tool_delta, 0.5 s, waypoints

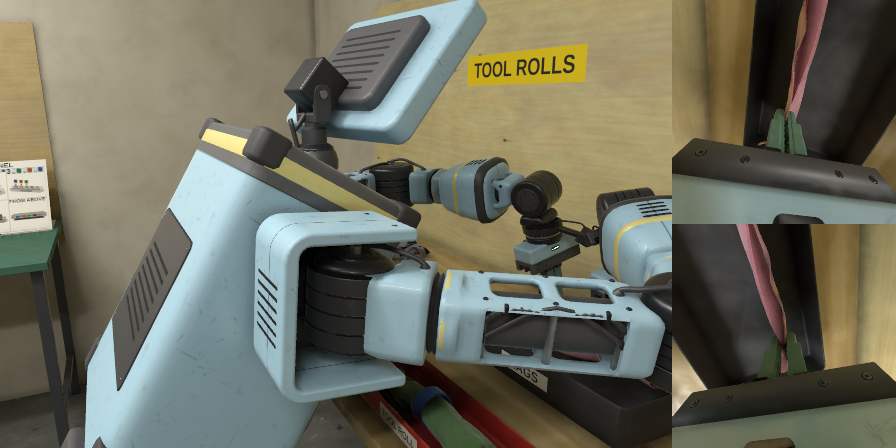R 468 385 808, 21 97 16, 89 -25 38, 10. L 407 387 959, 25 97 3, -90 24 -36, 3. Base. Camera 501, -1 24 97, 100 2 0

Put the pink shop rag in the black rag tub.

R498457542508497500496 L499544541492497500497 B500500500
